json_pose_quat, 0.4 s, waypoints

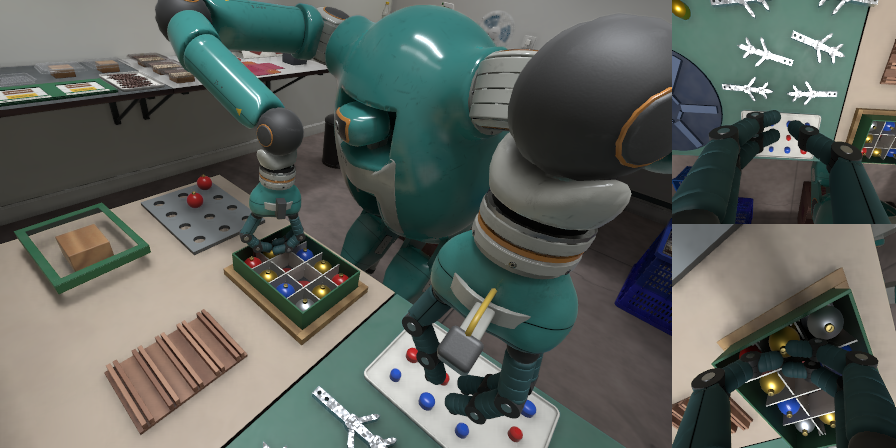R 368 40 42, 7 0 -100, -96 26 -7, 0, tips 0 -10 130, 12 10 131, -12 5 130. L 403 441 208, 0 0 -100, 21 -98 0, 7, tips 0 13 146, 12 -12 147, -12 -12 146. Base. Camera 601 502 478, -52 -63 -58, -81 58 10
{"right": {"position": [0.368, 0.040, 0.042], "rotation": [0.029, -0.606, 0.795, -0.019], "gripper": 0.000, "thumb": [0.000, -0.010, 0.130], "index": [0.012, 0.010, 0.131], "middle": [-0.012, 0.005, 0.130]}, "left": {"position": [0.403, 0.441, 0.208], "rotation": [0.001, -0.994, -0.105, 0.000], "gripper": 0.007, "thumb": [0.000, 0.013, 0.146], "index": [0.012, -0.012, 0.147], "middle": [-0.012, -0.012, 0.146]}, "base": [0.000, 0.000, 0.000]}

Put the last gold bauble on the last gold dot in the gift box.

{"right": {"position": [0.368, 0.041, 0.043], "rotation": [0.030, -0.603, 0.797, -0.019], "gripper": 0.012, "thumb": [0.000, -0.015, 0.130], "index": [0.012, 0.015, 0.131], "middle": [-0.012, 0.014, 0.130]}, "left": {"position": [0.403, 0.442, 0.209], "index": [0.012, -0.012, 0.146]}}
